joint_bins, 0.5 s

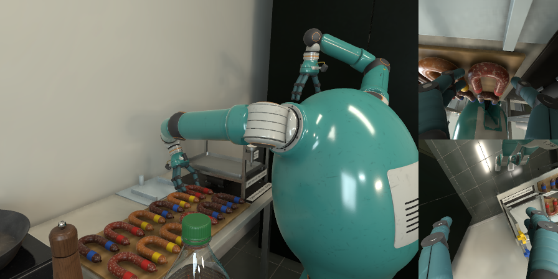R joints 123 91 -66 115 127 -111 -30, 330 -278 402, 0 0 -100, 0 100 0, 126, tips 0 -75 146, 12 74 147, -12 74 147. L joints 91 36 -92 42 -59 99 -47, 504 194 36, -55 -12 -83, 34 -94 -9, 81, tips 0 50 145, 12 -49 146, -12 -48 146. Torso joints 461. Base. Camera -476 757 504, 81 -54 -23, -55 -83 1

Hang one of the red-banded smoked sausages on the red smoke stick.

128 128 128 128 128 128 128 255 128 128 128 128 128 128 128 128 128 126 125 128 125 129 129 128 164 128 128 128 128 128 128 128 128 128 128 128 128 128
